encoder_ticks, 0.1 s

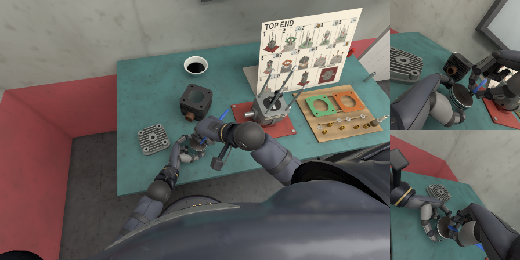R joints -15 27 -22 133 17 -63 1, 354 -117 91, 9 6 -99, 82 56 11, 6, tips 14 38 124, 24 58 125, 6 59 125, -10 43 56, -22 42 51. L joints -14 9 -40 93 9 -1 66, 363 -99 31, 17 -93 -33, -98 -18 0, 56, tips 15 -10 124, 24 -81 125, 6 -82 125, -10 -43 56, -22 -42 51. Torso joints 725. Base. Head -16 63. Camera 111 -17 688, 43 -12 -89, -27 -96 0
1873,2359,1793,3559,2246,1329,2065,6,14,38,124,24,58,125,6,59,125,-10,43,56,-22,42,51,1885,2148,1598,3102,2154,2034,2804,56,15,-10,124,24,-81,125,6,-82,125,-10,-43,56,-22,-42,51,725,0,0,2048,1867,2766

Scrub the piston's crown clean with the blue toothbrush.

1872,2362,1793,3553,2249,1337,2061,0,17,57,116,22,48,121,6,50,121,-11,43,55,-22,42,51,1884,2148,1598,3102,2154,2035,2804,41,17,-43,117,23,-64,122,5,-64,121,-10,-43,56,-22,-42,51,725,0,0,2048,1867,2766
